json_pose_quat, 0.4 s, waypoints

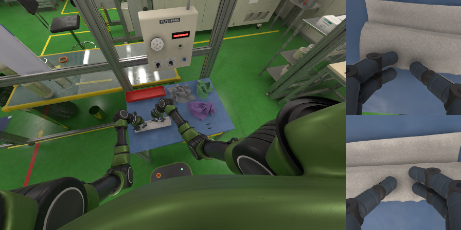R 520 -1 864, 0 -1 -100, 0 -100 1, 16, tips 0 -16 146, 12 15 146, -12 18 147. L 492 149 859, -1 0 -100, 1 -100 0, 14, tips 0 16 145, 12 -15 146, -12 -15 147. Base. Camera 96 -14 1733, 45 -11 -88, -23 -97 0
{"right": {"position": [0.520, -0.001, 0.864], "rotation": [0.003, 1.000, -0.001, 0.002], "gripper": 0.016, "thumb": [0.000, -0.016, 0.146], "index": [0.012, 0.015, 0.146], "middle": [-0.012, 0.018, 0.147]}, "left": {"position": [0.492, 0.149, 0.859], "rotation": [0.000, 1.000, 0.003, -0.003], "gripper": 0.014, "thumb": [0.000, 0.016, 0.145], "index": [0.012, -0.015, 0.146], "middle": [-0.012, -0.015, 0.147]}, "base": [0.000, 0.000, 0.000]}

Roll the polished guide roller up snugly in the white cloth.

{"right": {"position": [0.520, 0.000, 0.872], "gripper": 0.015, "index": [0.012, 0.015, 0.147], "middle": [-0.012, 0.015, 0.147]}, "left": {"position": [0.508, 0.149, 0.858], "rotation": [0.001, 1.000, 0.003, -0.004], "thumb": [0.000, 0.016, 0.146], "index": [0.012, -0.016, 0.148], "middle": [-0.012, -0.015, 0.146]}}
